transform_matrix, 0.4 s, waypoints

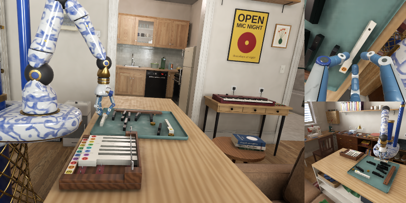R 328 89 911, 1 0 -100, -100 3 -1, 29, tips 0 -23 147, 20 11 147, -19 11 147. Base. Camera 431 -933 1209, 14 97 -22, 99 -13 8
matrix: -0.026 -1.000 0.006 0.328 -1.000 0.026 0.002 0.089 -0.002 -0.006 -1.000 0.911; gripper: 0.029; thumb: 0.000 -0.023 0.147; index: 0.020 0.011 0.147; middle: -0.019 0.011 0.147
base: 0.000 0.000 0.000

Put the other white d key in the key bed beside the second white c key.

matrix: -0.029 -1.000 0.008 0.328 -1.000 0.029 0.004 0.089 -0.004 -0.008 -1.000 0.885; gripper: 0.030; thumb: 0.000 -0.024 0.147; index: 0.020 0.012 0.147; middle: -0.019 0.011 0.146
